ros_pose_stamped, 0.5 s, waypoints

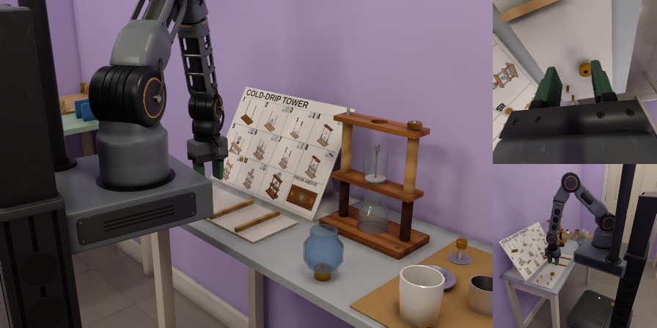R 331 210 86, 0 0 -100, -100 -7 0, 44. Base. Camera -277 -985 588, 49 81 -33, 85 -52 -2
pose: {position: {x: 0.3314, y: 0.2102, z: 0.0865}, orientation: {x: 0.733, y: -0.681, z: 0.000, w: 0.000}}
gripper: {position: 0.0444}
base: {forward: 0.0000, left: 0.0000, turn_left: 0.000}

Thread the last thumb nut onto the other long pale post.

pose: {position: {x: 0.3134, y: 0.2533, z: 0.0603}, orientation: {x: 0.788, y: -0.615, z: -0.001, w: 0.001}}
